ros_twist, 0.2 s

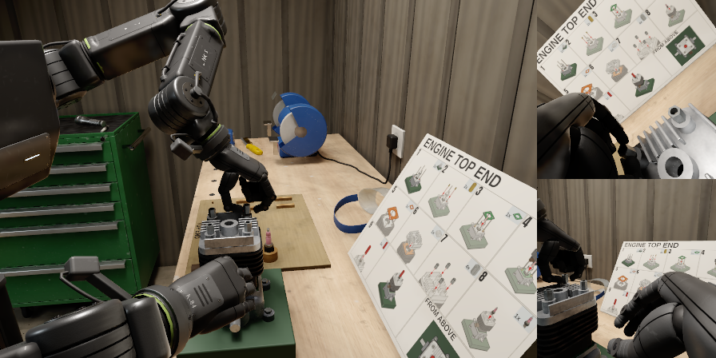R 482 -98 175, -18 76 -63, 79 49 36, 11, tips 13 27 105, 18 51 105, 3 51 105, -10 52 102, -23 53 92. L 480 81 186, -2 -2 -100, -96 -28 2, 7, tips 15 -25 90, 15 -53 92, 5 -37 62, -8 -34 55, -18 -33 49. Base. Camera 625 -479 462, -18 92 -35, 98 18 -4

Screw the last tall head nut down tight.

right_twist: {linear: {x: 0.000, y: -0.003, z: 0.000}, angular: {x: 0.00, y: 0.00, z: 0.00}}
right_gripper: {position: 0.011}
right_thumb: {thumb_x: 0.000, thumb_y: 0.000, thumb_z: 0.000}
right_index: {index_x: 0.000, index_y: 0.000, index_z: 0.000}
right_middle: {middle_x: 0.000, middle_y: 0.000, middle_z: 0.000}
right_ring: {ring_x: 0.000, ring_y: 0.000, ring_z: 0.000}
right_little: {little_x: 0.000, little_y: 0.000, little_z: 0.000}
left_twist: {linear: {x: -0.006, y: -0.002, z: 0.004}, angular: {x: 0.01, y: -0.03, z: 1.98}}
left_gripper: {position: 0.007}
left_thumb: {thumb_x: 0.000, thumb_y: 0.000, thumb_z: 0.000}
left_index: {index_x: 0.000, index_y: 0.000, index_z: 0.000}
left_middle: {middle_x: 0.000, middle_y: 0.000, middle_z: 0.000}
left_ring: {ring_x: 0.000, ring_y: 0.000, ring_z: 0.000}
left_little: {little_x: 0.000, little_y: 0.000, little_z: 0.000}
cmd_vel: {linear: {x: 0.000, y: 0.000}, angular: {z: 0.00}}
